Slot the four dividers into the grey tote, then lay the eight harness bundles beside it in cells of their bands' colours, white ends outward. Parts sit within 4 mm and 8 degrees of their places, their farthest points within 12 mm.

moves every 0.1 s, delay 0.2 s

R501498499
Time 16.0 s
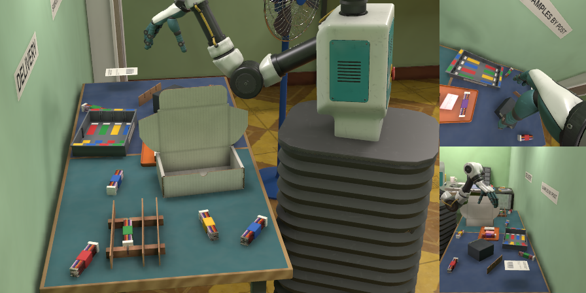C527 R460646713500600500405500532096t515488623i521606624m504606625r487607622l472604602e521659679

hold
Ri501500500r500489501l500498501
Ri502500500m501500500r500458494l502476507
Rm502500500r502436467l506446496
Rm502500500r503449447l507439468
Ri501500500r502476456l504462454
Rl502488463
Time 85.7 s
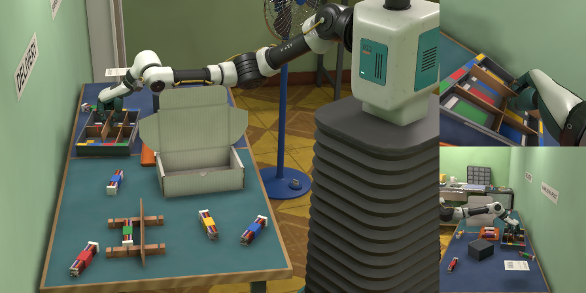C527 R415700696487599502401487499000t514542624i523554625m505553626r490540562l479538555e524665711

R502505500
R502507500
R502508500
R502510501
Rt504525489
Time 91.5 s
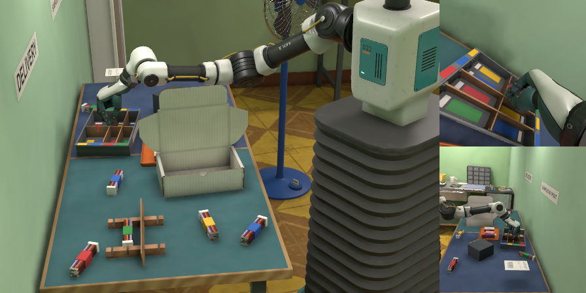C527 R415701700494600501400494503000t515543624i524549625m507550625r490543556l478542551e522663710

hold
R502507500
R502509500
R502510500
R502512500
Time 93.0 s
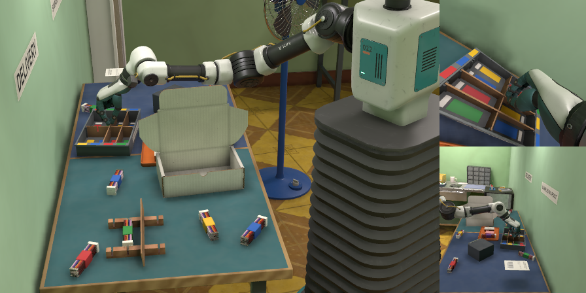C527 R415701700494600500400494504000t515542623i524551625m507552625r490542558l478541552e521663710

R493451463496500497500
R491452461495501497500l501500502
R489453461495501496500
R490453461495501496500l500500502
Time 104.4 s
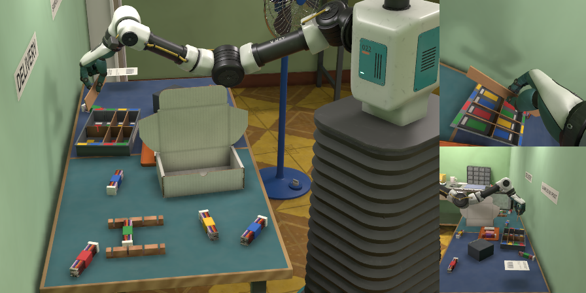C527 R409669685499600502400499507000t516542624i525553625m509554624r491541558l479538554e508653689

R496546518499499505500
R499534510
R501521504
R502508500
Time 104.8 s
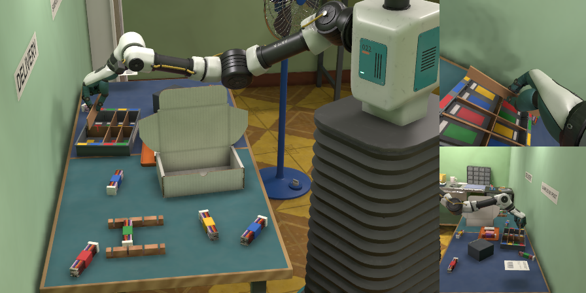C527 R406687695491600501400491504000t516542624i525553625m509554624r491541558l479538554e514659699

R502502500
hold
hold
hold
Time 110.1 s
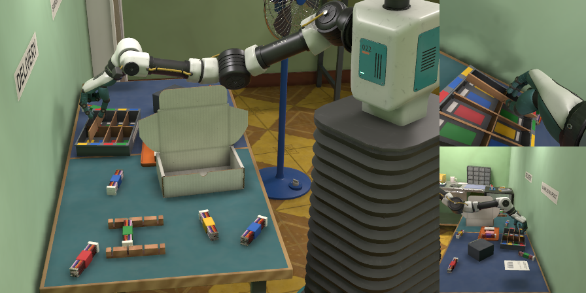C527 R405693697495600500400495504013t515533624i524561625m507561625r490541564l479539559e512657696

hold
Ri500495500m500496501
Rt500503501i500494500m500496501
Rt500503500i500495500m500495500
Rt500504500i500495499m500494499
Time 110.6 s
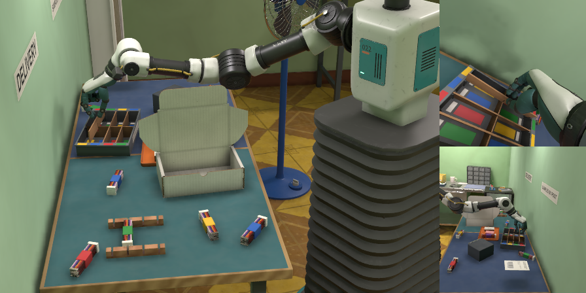C527 R405693697495600500400495504005t515536624i524556626m506557625r490540566l478539560e512658696

R502499500t500505500i500497500
R502503500t500504500m500498500
R502506500t500503499i499498499m500498499
R502507499t500508497i498494498m499495498r500501498l501500498
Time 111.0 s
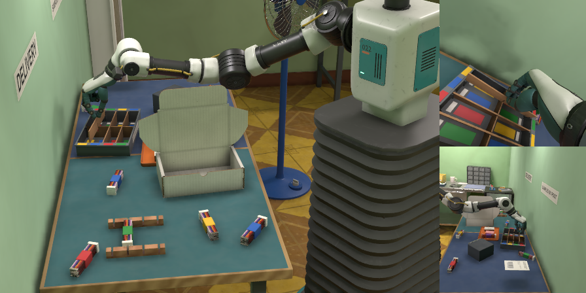C527 R405693697495600500400495504000t515540624i524551625m506551625r490540566l478539560e512658696

R502507499r500500497l501500497
R502507499t501508497i499496498r500500497
R502507500t501508497r500500497l500500497
R502508500t501510497i499496498m500496498r500500497
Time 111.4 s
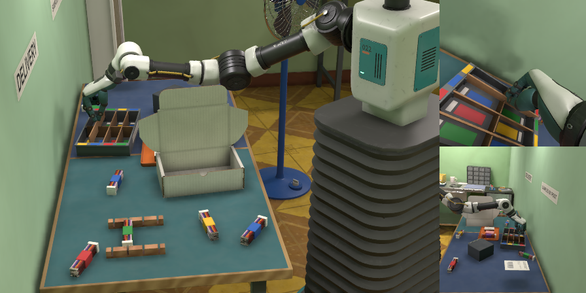C527 R405696697495600500400495504000t515541624i524549625m506549625r490540564l479539558e512658695

R502505500t501511496l501501498
Ri498494498m500495497r500500497l501501498
R503499500l501501498
Rr500501497l500500498
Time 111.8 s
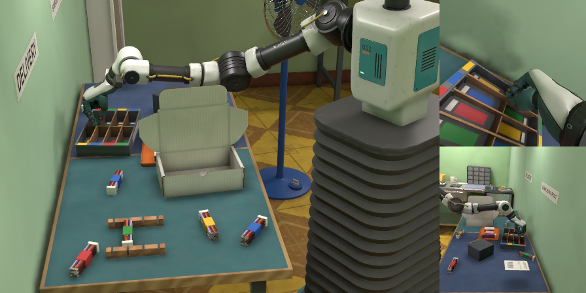C527 R405700697495600500400495504000t515542624i524550625m506550625r490540561l479539555e512659694

Rl500500498
Rl500501498
R502500500r500501499
R502503500l500501499
R502504499r499501499
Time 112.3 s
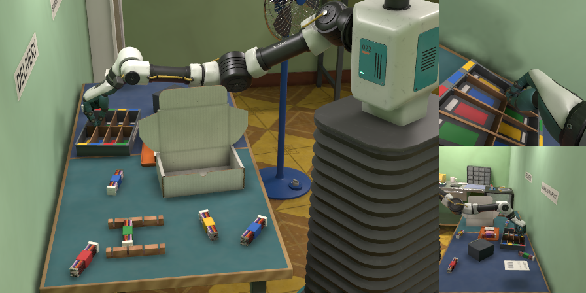C527 R405700697494600500400494504000t515543624i524549625m507550625r490541557l479540552e513659695

R502505499m499494498r499501499
Rl500501500
Rr500501499
R502501500
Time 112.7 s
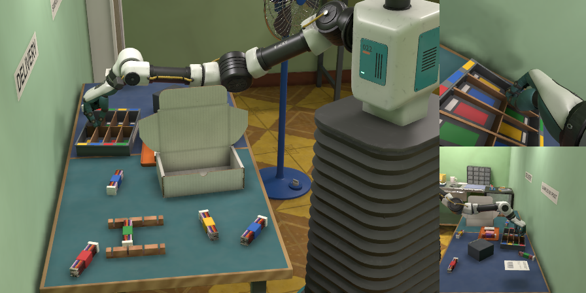C527 R405701697494600500400494504000t515543624i524549625m506550625r490542556l478541551e512659694

R502497501
R502496508
R503496515
R503498513i498495498m500496497
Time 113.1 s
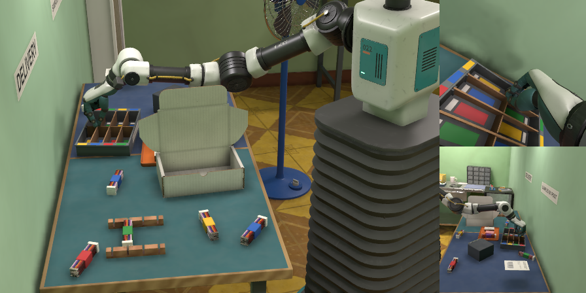C527 R405701697495600500400495504000t515543624i524549625m506550625r490543556l478542551e512659694

R503501505i498494498m500495497
R502503500t500502499i499498499m500498499r500501500
R502504499t501504499i499496499r500500502l501499501
Rt501507498m499497499l501499502
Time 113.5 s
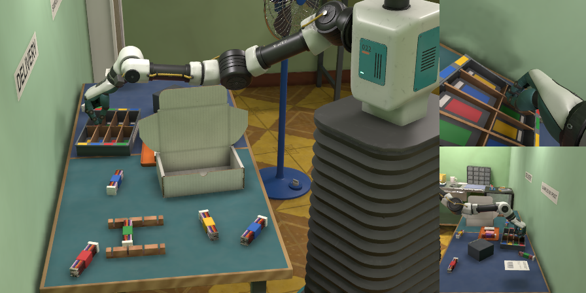C527 R405701701495600500400495504000t515543624i523550625m506549625r490543556l478542551e513658697

Rt501510497
Rt501509497i499496498m500496498
R503503500t501506498i499496499m500497499
Rr500499501
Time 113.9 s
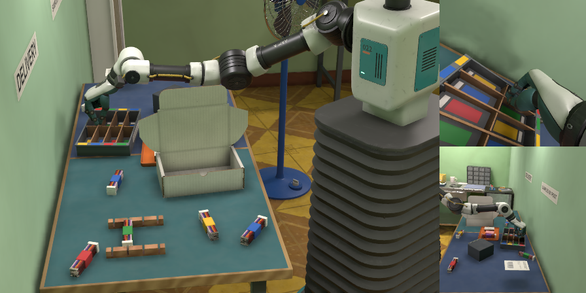C527 R405701701494600500400494504000t515542624i523549625m506549625r490543558l479541553e513658696

R503498500500500499500l500499501
R503490500
R509481501i499498499m500498499r500500501
R520474503t501507497i499497498
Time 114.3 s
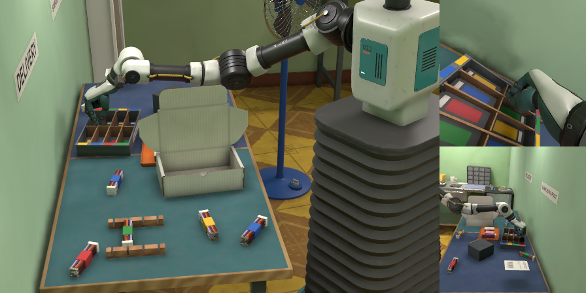C527 R405701701494600500400494504000t515542624i524549625m506549625r490542558l479541553e513658696

R528475503t501508497m500497498r500500499
R520484501t501510496i499495498m500496497r500501498l500501499
Rl500501498
Rr500501498
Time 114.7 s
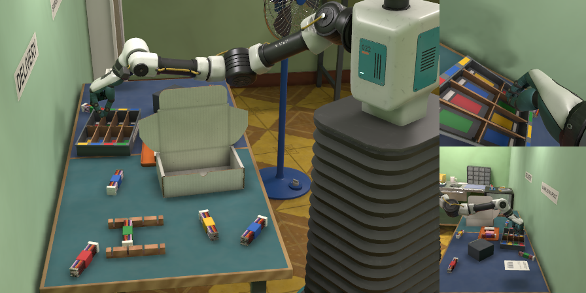C527 R411694702495600500400495504000t515542624i524550625m506549625r490542559l478540554e518659708

Rt501510497i498495498
R502498500t500504499i499498499m499498499r499501498l500501498
Rt500502500m499499500r499500500l501500500
Rt500501499i499500500m499499500
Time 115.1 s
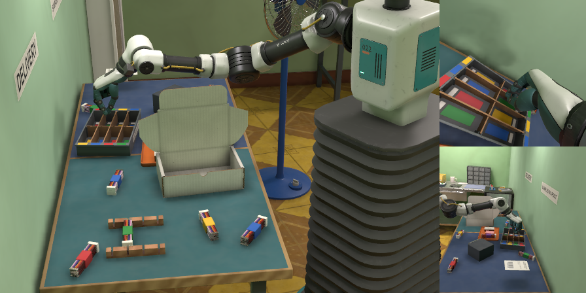C527 R413693702495600500400495504000t515543623i524550625m507549624r490543557l478541552e519659710

Rt500494501i501510502m499496496r500499502
Rt500477503i500528504m499489481l500500501
Rt499464503i495544501m499489462r500500502l501499502
Rt501460500i491543497m501496460r500498506l501498505
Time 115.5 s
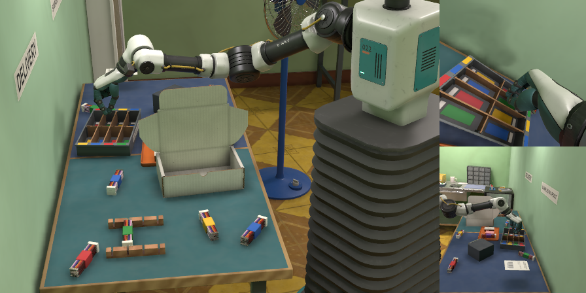C527 R413693702495600500400495504000t515541624i524552626m506549624r489542557l478541552e519659710

Rt500468497i492528495m501504471r500499504l500499504
Rt500479496i495513496m501505487
Rr500500502l500500502
Ri499502499m500501498
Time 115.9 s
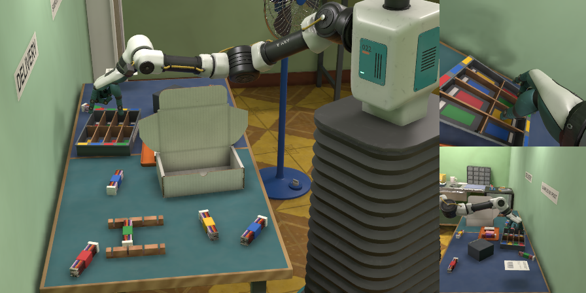C527 R413693702495600500400495504057t516499626i517601625m506540580r490541562l479539556e519659710

Rr500500502
R502495498t500508501i500492501r500499503l501500502
R503487494t500511501i500488501
R504476488499500500500t500514501i500490500
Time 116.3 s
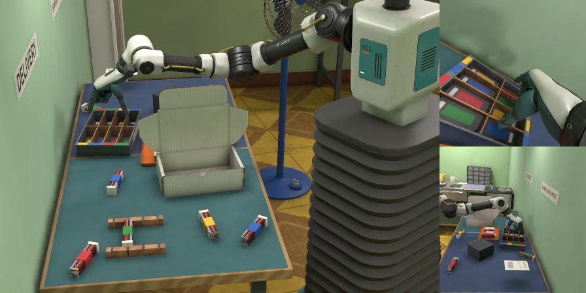C527 R413693702495600500400495504070t515488623i515603625m506543575r490541564l478539558e519659710

R506463480498500500500t500512500
R507454472498500499500t500511500i500493499
R508449467498501499500t500503500i500498500r500500499
R509447465497501499500t500501500
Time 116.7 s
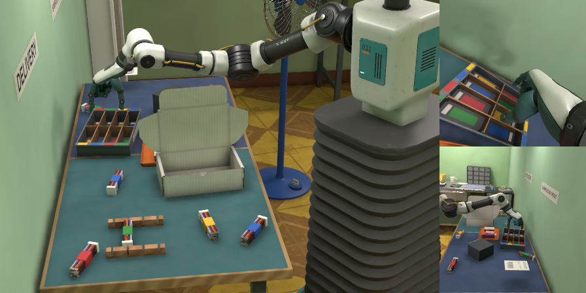C527 R414685697495600499400495504049t515503625i515590626m506543574r490540566l479539560e518658710

R509447466497501499500t500501500i500499500
R509447467497500498500t500506500i500493500m500500499l500500499
R508449467498500498500t500511500i500489500m500500497r500500497l500500497
R508448467498500499500t500499500i500501500m500501500r500501500l500499500
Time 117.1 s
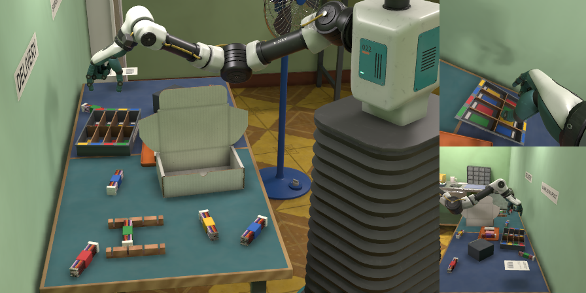C527 R416665684496600495400496505043t515507625i515587626m506543574r490540566l479539560e512655701

R508447466497501499500t500498500i500502500m500500501l500500501
R509448466497501499500r500500502
R509451464498500498500r500500501
R509455461498499498500
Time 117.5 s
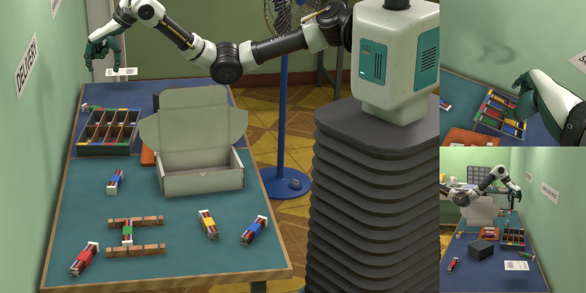C527 R419644671498600492400498506037t515511625i515583626m506544574r490540565l479539559e505648684

R509461454499498498500
R510471449500497498500
R511481444501496498500
R510491442501496498500
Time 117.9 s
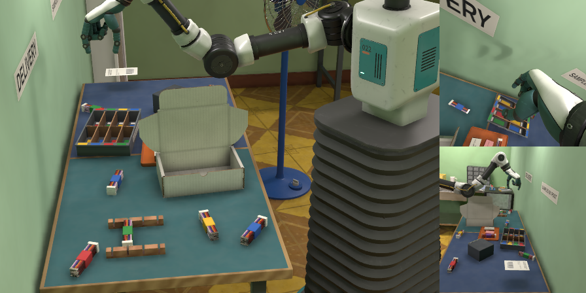C527 R422627655501599489400501505038t515511625i515583626m506543574r490540566l478539559e501636665

R507503442501497498500
R504515445500498498500
R500527449500500497500
R498535454499502497500
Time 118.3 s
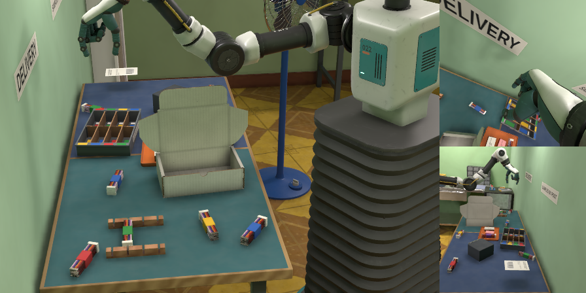C527 R425623632504599490400504500038t515511625i515583626m506543574r490540566l478539559e504629647

R498541457499503498500
R500543460499503499500
R502544461499503499500
R505545461499502498500
